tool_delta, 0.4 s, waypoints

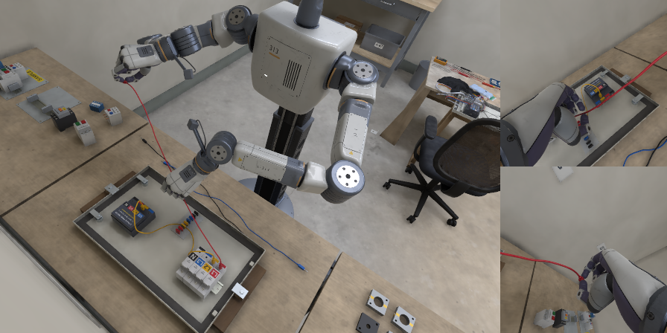R -300 558 752, -60 80 0, -65 -49 -58, 0, tips 17 36 107, 19 55 109, 7 45 63, -10 43 56, -22 42 51. L -117 748 528, -18 94 29, 75 -6 65, 1, tips 17 -35 106, 18 -58 108, 6 -43 75, -10 -41 66, -21 -39 59. Base. Camera 942, 11 76 64, 99 -14 0

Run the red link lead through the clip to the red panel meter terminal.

R500500500t503524482i505477480m500499501r500499500l500500500 L500500502500500500499t500497498i501507498m500500499r500500499l500500500 B500500500
